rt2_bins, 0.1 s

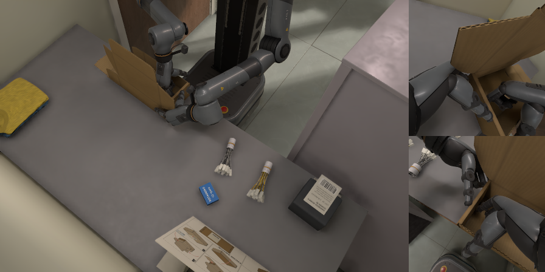R 463 83 43, -36 30 -88, 93 11 -34, 68, tips 17 -13 122, 28 99 126, 6 44 75, -13 40 67. L 544 109 60, -50 -70 -51, -86 34 38, 68, tips 19 12 122, 29 -101 125, 6 -43 74, -13 -40 67. Base. Camera 1023 600 1146, -37 -26 -89, -59 81 1

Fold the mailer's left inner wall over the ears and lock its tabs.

0 128 128 122 128 128 128 78 128 128 128 128 128 128 128 128 128 128 128 128 128 128 128 128 128 128 114 127 129 128 128 128 128 128 128 128 128 128 128 128 128 128
